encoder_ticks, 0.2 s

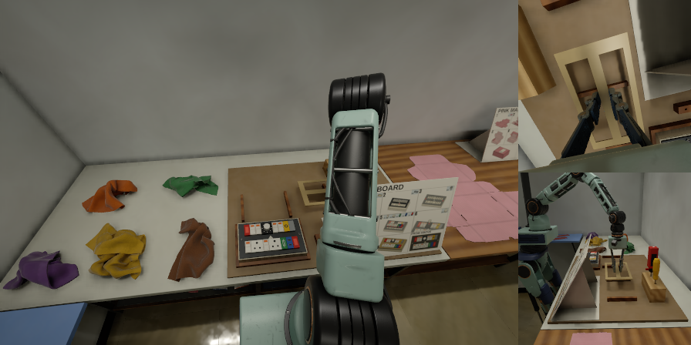R joints 12 53 -21 88 25 42 45, 529 -249 92, 1 -1 -100, -100 -3 -1, 21. Torso joints 423. Base. Camera 0 129 780, 69 -5 -73, -8 -100 0
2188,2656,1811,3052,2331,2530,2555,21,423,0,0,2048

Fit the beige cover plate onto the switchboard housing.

2116,2613,1811,3130,2335,2502,2603,12,423,0,0,2048
